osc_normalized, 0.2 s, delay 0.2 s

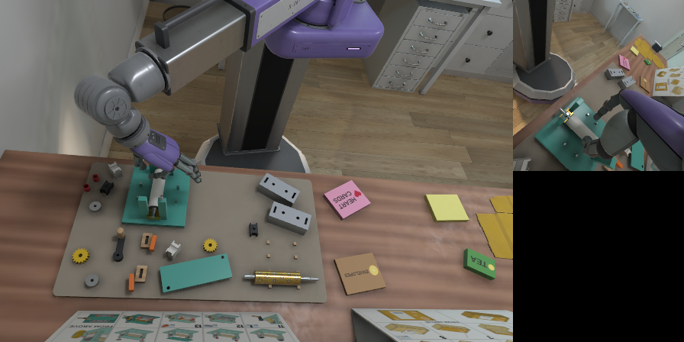R 433 -459 123, -4 -21 -98, 9 97 -21, 67, tips 21 23 123, 21 71 123, 4 138 107, -17 136 98, -19 37 98. Base. Camera 885 -458 766, -52 28 -81, 23 96 18

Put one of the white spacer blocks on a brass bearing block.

[0.173, 0.008, 0.058, 0.052, -0.014, -0.172, -0.53, 0.000, 0.000, 0.000, 0.000, 0.000, 0.000, 0.000, 0.020, -0.021, 0.000, 0.000, 0.000, 0.004, -0.012, -0.015, 0.000, 0.000, 0.000]
